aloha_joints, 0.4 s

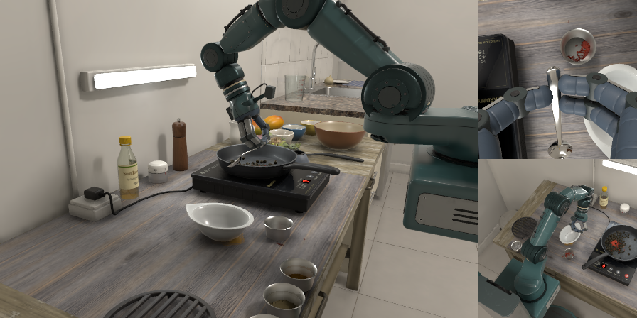R joints -19 29 43 81 -5 86 -94, 467 -22 200, -50 -1 -87, 6 100 -4, 3, tips 0 -11 108, 10 7 108, -10 7 110. Torso joints 729. Camera 158 744 426, 42 -86 -30, -90 -44 1
[-0.334, 0.510, 0.748, 1.415, -0.094, 1.494, -1.643, 0.03, 0.000, -0.011, 0.108, 0.010, 0.007, 0.108, -0.010, 0.007, 0.110, 0.729]

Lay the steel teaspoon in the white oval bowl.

[-0.475, 0.615, 0.702, 1.722, 0.123, 1.077, -1.650, 0.00, 0.000, -0.005, 0.104, 0.010, 0.003, 0.106, -0.010, 0.002, 0.106, 0.729]
